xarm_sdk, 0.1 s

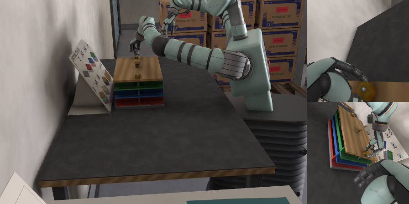R 516 -366 1048, 1 0 -100, 43 90 0, 45, tips 13 11 105, 17 68 105, 3 68 105. L 638 -125 979, 0 0 -100, -90 43 0, 1, tips 0 -32 104, 25 -54 106, 6 -37 59. Base. Camera 47 1515 1444, 27 -88 -39, -96 -28 -3
right.set_servo_cartesian([516.3, -366.2, 1047.6, 179.7, 0.2, 154.6])
right.set_gripper_position(471)
right.move_thumb(12.5, 10.6, 104.6)
right.move_index(17.3, 67.7, 105.5)
right.move_middle(3.5, 68.2, 105.3)
left.set_servo_cartesian([638.5, -124.7, 978.9, -179.8, 0.0, -115.3])
left.set_gripper_position(8)
left.move_thumb(0.0, -32.1, 103.8)
left.move_index(25.2, -53.7, 105.9)
left.move_middle(5.8, -37.1, 59.2)
base.move(0.0, 0.0, 0.0)

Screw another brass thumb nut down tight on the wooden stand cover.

right.set_servo_cartesian([516.0, -366.2, 1047.8, 179.8, 0.3, 154.6])
right.set_gripper_position(475)
right.move_thumb(12.6, 10.1, 104.7)
right.move_index(17.4, 67.3, 105.5)
right.move_middle(3.4, 68.4, 105.2)
left.set_servo_cartesian([637.3, -124.8, 978.4, -179.9, 0.0, -115.4])
left.set_gripper_position(71)
left.move_thumb(-6.0, -25.1, 103.8)
left.move_index(29.2, -53.8, 104.9)
left.move_middle(5.8, -37.1, 58.9)
base.move(0.0, 0.3, 0.0)
